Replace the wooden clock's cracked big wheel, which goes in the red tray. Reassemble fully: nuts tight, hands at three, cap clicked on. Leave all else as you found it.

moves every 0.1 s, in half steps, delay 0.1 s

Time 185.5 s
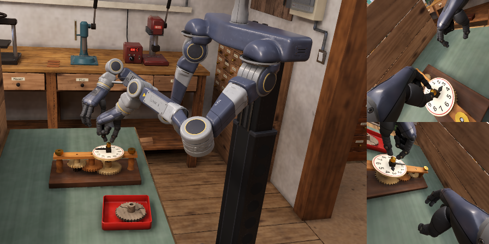C522 R424658623500600500439500421055t515512625i524581625m506582625r490540566l479539560e498652653 L445654575500600500598500481000t515463624i516442626m507457574r490460566l479461559e520615509

Lt499496500i500506500
Lt500495500i501506499
Lt501496499i501505498
Lt501491497i502511497m500500498r500500498l500500498
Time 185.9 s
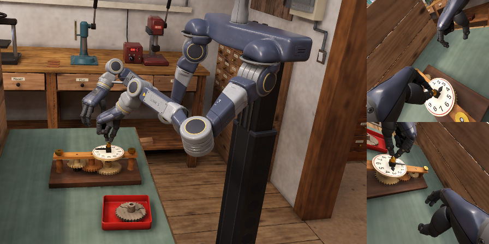C522 R424658623500600500439500421055t515512625i524581625m506582625r490540566l479539560e498652653 L445654575500600500598500481000t515459625i517447626m507457574r490460566l479461560e520615509

L502504499m500500497r500500497l501500497
L502510499t500496499i500505499m500500497r500500497
L502514499m500500497r500500497l500500497
L504516500t501493498i501507498m500500497
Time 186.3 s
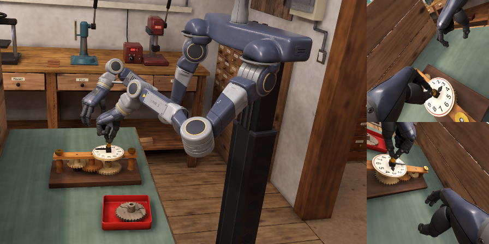C522 R424658623500600500439500421055t515512625i524581625m506582625r490540566l479539560e498652653 L445655575500600500598500481000t515460625i517449626m507457570r490460563l479461556e521616509

L504520498t501487495i502513495r500499497l500499498
L504526498t502486495m500500497l500499498
L504532498499500498500t501492497i501508497m500499498r500499498
L504536498
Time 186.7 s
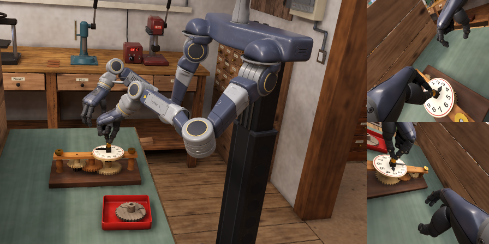C522 R424658623500600500439500421055t515512625i524581625m506582625r490540566l479539560e498652653 L445655575499600501598502481000t514459624i517449625m507456567r490459560l479460554e521617509

Lm500500501
hold
hold
L505522497
L505512497
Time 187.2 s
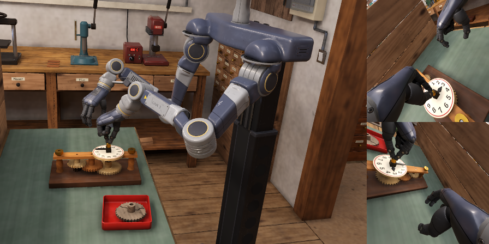C522 R424658623500600500439500421055t515512625i524581625m506582625r490540566l479539560e498652653 L445655575498600501598502481000t514460624i517449625m507456568r490459559l478460553e521617509

L504500498e496492497
L505490497t501494498i501506498r500500501l500500501e496488496
L506490499498502501500t500498500i500502500r500500501
Lt500505500i499494500m500500503r500500502l500500502
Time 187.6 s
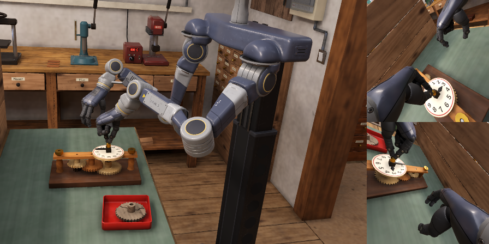C522 R423658622500600500439500421055t515512625i524581625m506582625r490540566l479539560e497653653 L445654574500600500598500481000t514459624i517449625m507456568r490459560l478460554e521615509

L503496501500502500500t501514500i498486500m500500505r500500502
Lt501512500i498486500m500500505r500500503l500500502
Lt501509500m500500502
L503502501i500496500m499500502r500500502l500500502
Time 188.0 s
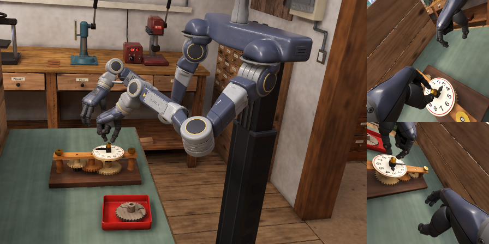C522 R424658623500600500439500421055t515512625i524581625m506582625r490540566l479539560e498653653 L445654574500600500598500480010t514471624i515436626m507456573r490459563l478460556e521615509

L504508500r500500502
L504514500t501494500i501506500r500501503l501501503
L504518498t500495500i500505500
L504518498t500495500i500506500
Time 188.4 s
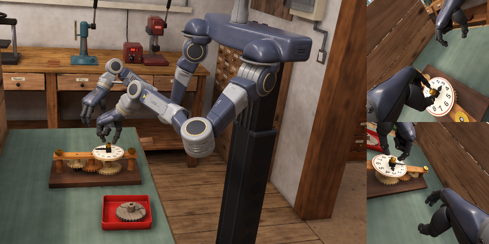C522 R424658623500600500439500421055t515512625i524581625m506582625r490540566l479539560e498652653 L446656575500600500598500480008t515470624i516437626m506456574r490459566l479460559e522617509

Lt500496500
Li500502499
Lt500501500i501504499
Lt500496499i501509498m500500499r500500499l500500499
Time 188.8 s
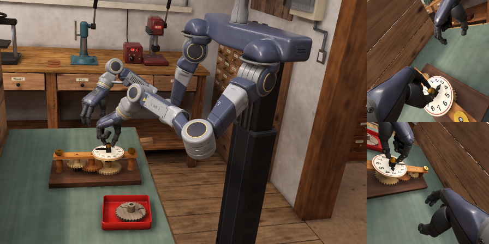C522 R423658623500600500439500421055t515512625i524581625m506582625r490540566l479539560e498652653 L445658574500600500598500480003t515466624i516440626m506456572r490460564l479461558e522617509

Lt501491497i502513496m500500497r500500497l500500497
Lt501489496i502515495
L504500500m500500497r500500497l501500497
Lm500500497r500500497l501499498
L504496500t501490497m500500497l501499498
Lm500500497r500500497l500500498
hold
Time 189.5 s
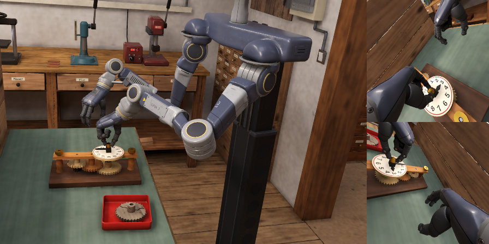C522 R423658623500600500439500421055t515512625i524581625m506582625r490540566l479539560e498653653 L445658574500600500598500480003t515466624i516440626m506456569r490460561l479460555e522617509

L504496500m500500497r500500497l500500498
hold
Lm500500497r499499498l500499498
Lt501492498i502510497r500499499
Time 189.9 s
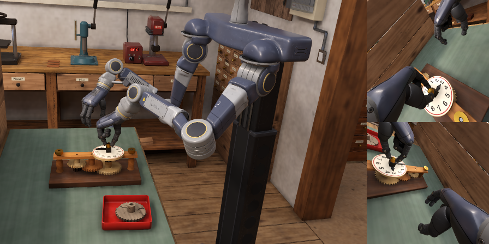C522 R423658623500600500439500421055t515512625i524581625m506582625r490540566l479539560e498653653 L445658574500600500598500480003t515466624i516440626m506456565r490459558l479459552e522617509

Lt500497499i500504499m500500501r500500501l500500501
L504498500t500501500i500499500
Lt500502500i500498500
Lt500503500i500497500
L502482499t500505500i499497499
L502464499t500512500i499487499m500501503r500500502l500501502
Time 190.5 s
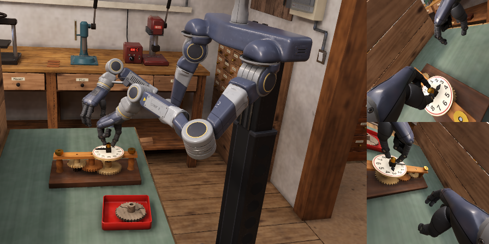C522 R424658623500600500439500421055t515512625i524581625m506582625r490540566l479539560e498653653 L446658574500600500598500480008t515469624i515436626m506456567r490460559l479460553e522617509

L503440501t500516500i500484499m500502504l500501504e483468493
L504424498i500487500m500501504e481458489
L513422487500504500500m500500504r500500502l501500504
L527432473500510500500i500499500m500499504l500500502
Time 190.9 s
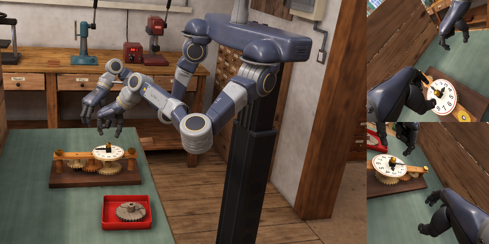C522 R424658623500600500439500421055t515512625i524581625m506582625r490540566l479539560e498653653 L446644574500600500598500479030t515484624i515421625m506457571r490460561l478461557e519609506

L546458450500518500500r500500502l500500502
L562484435500522500500r500500502l500500501
L554498444500520500500t500500501e569508459
L536500464500514500500r500500502e546502475
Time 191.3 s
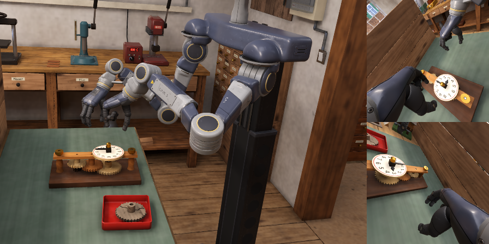C522 R424658623500600500439500421055t515512625i524581625m506582625r490540566l479539560e498652653 L456637563500600500594500467032t515486624i515421625m506456574r491460564l478461559e532610497

L517500485
L505500497r500500502
hold
hold
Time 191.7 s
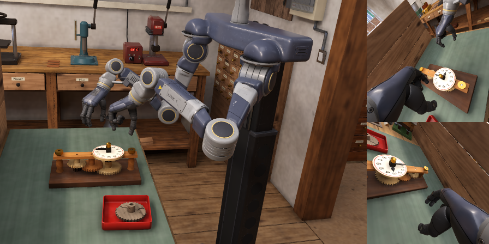C522 R424658623500600500439500421055t515512625i524581625m506582625r490540566l479539560e498652653 L459637560500600500593500462032t515486625i515421625m506456574r491460566l479461559e535610496

hold
hold
hold
hold
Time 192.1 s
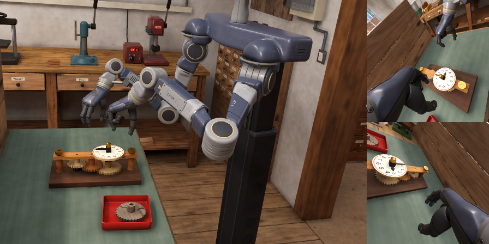C522 R424658622500600500439500421055t515512625i524581625m506582625r490540566l479539560e498652653 L459637560500600500593500463032t515486625i515421625m506456574r491460566l479461559e535610496

hold
hold
hold
hold
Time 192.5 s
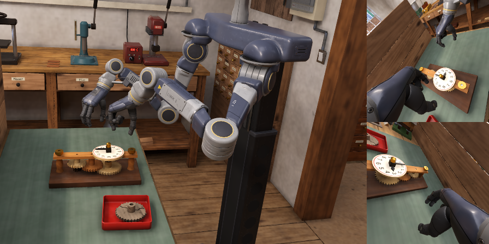C522 R424658623500600500439500421055t515512625i524581625m506582625r490540566l479539560e498652653 L459637560500600500593500463032t515485625i515421625m506456574r491460566l479461559e535610496

hold
hold
hold
hold
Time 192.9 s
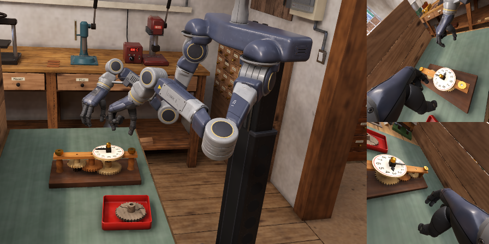C522 R424658622500600500439500421055t515512625i524581625m506582625r490540566l479539560e498652653 L459637560500600500593500463032t515485625i515421625m506456574r491460566l479461559e535610496

done
